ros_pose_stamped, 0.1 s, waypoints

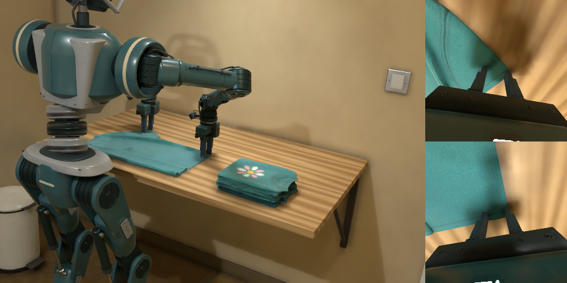R 476 -212 816, 0 0 -100, 100 -1 0, 37. L 560 136 815, 0 1 -100, 100 1 0, 37. Base. Camera -1128 -1087 1544, 83 44 -35, 49 -87 7
right_pose: {position: {x: 0.4759, y: -0.2119, z: 0.8158}, orientation: {x: 0.711, y: 0.703, z: -0.003, w: 0.000}}
right_gripper: {position: 0.0366}
left_pose: {position: {x: 0.5602, y: 0.1355, z: 0.8151}, orientation: {x: -0.704, y: -0.710, z: -0.003, w: 0.004}}
left_gripper: {position: 0.0374}
base: {forward: 0.0000, left: 0.0000, turn_left: 0.000}

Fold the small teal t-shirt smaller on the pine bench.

right_pose: {position: {x: 0.4759, y: -0.2119, z: 0.8098}, orientation: {x: 0.711, y: 0.703, z: -0.003, w: 0.000}}
left_pose: {position: {x: 0.5602, y: 0.1356, z: 0.8113}, orientation: {x: -0.704, y: -0.711, z: -0.003, w: 0.004}}
left_gripper: {position: 0.0359}
base: {forward: 0.0000, left: 0.0002, turn_left: 0.000}
